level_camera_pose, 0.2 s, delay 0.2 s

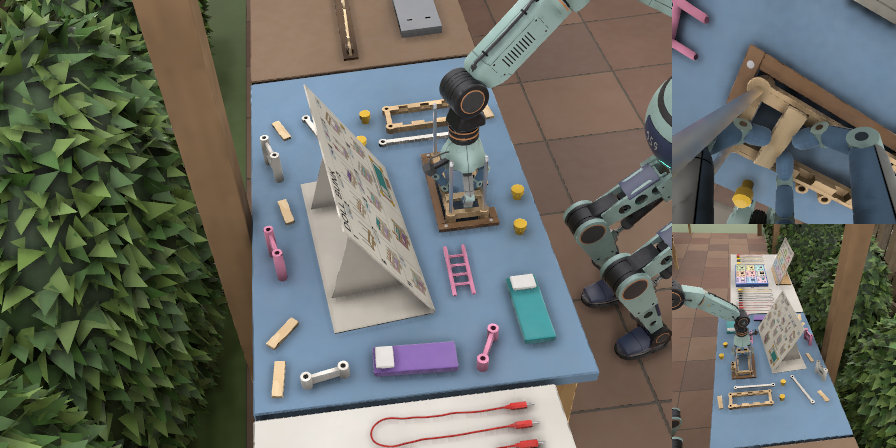R 157 1139 1174, 1 100 -8, -8 8 99, 22, tips 0 -23 132, 14 9 131, -15 9 131. Base. Camera 1164, -7 71 70, 100 10 0
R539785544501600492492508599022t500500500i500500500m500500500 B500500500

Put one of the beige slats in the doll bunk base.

R539785544500600495492505600007t500506498i496497497m505497497
